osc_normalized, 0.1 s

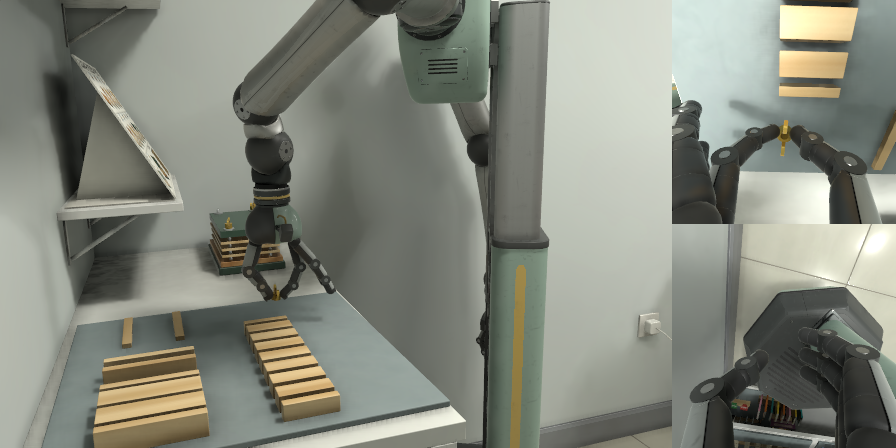R -99 -228 512, 1 0 -100, -71 71 -1, 31, tips 0 -25 145, 23 23 146, 0 24 147, -23 23 146. L 314 447 926, 0 -1 -100, 90 43 0, 9, tips 0 15 145, 23 -87 141, 0 -12 147, -23 -88 140. Base. Camera 32 1357 1236, 19 -96 -21, -98 -19 -3

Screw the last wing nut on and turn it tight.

[0.000, 0.000, 0.000, 0.000, 0.000, 0.000, 0.52, 0.000, 0.000, 0.000, 0.000, 0.000, 0.000, 0.000, 0.000, 0.000, 0.000, 0.000, 0.000, 0.055, -0.095, 0.093, -0.002, -0.003, -0.029, 1.00, 0.000, -0.006, -0.006, 0.000, 0.017, 0.008, 0.000, 0.010, -0.004, 0.000, 0.021, 0.010, 0.000, 0.000, 0.000]
